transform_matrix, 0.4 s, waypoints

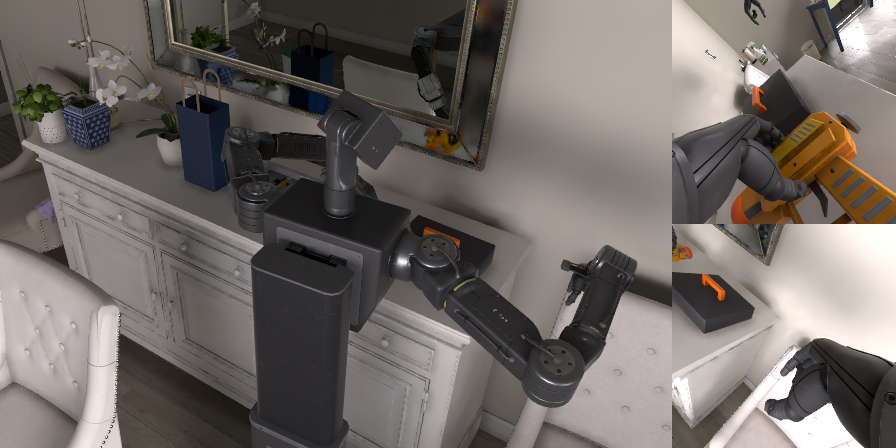R 306 -480 1151, -2 20 -98, 100 10 0, 22, tips 13 15 105, 13 63 106, 5 36 62, -8 34 55, -18 33 50. L 516 143 1048, 0 1 -100, 1 100 1, 54, tips 14 -8 105, 17 -74 105, 3 -74 105, -11 -74 102, -23 -70 91. Base. Camera -917 -451 2078, 74 35 -57, 45 -89 4
right matrix: -0.096 0.995 -0.018 0.306 0.975 0.097 0.200 -0.480 0.201 0.001 -0.980 1.151; gripper: 0.022; thumb: 0.013 0.015 0.105; index: 0.013 0.063 0.106; middle: 0.005 0.036 0.062; ring: -0.008 0.034 0.055; little: -0.018 0.033 0.050
left matrix: -1.000 0.009 0.002 0.516 0.009 1.000 0.006 0.143 -0.002 0.006 -1.000 1.048; gripper: 0.054; thumb: 0.014 -0.008 0.105; index: 0.017 -0.074 0.105; middle: 0.003 -0.074 0.105; ring: -0.011 -0.074 0.102; little: -0.023 -0.070 0.091
base: 0.000 0.000 0.000

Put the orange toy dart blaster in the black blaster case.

right matrix: -0.095 0.995 -0.018 0.305 0.975 0.097 0.199 -0.479 0.200 0.001 -0.980 1.152; little: -0.017 0.033 0.050
left matrix: -0.899 -0.439 -0.001 0.554 -0.439 0.899 0.004 0.245 -0.001 0.004 -1.000 1.076; gripper: 0.039; thumb: 0.013 -0.033 0.100; index: 0.017 -0.059 0.104; middle: 0.003 -0.066 0.104; ring: -0.010 -0.071 0.102
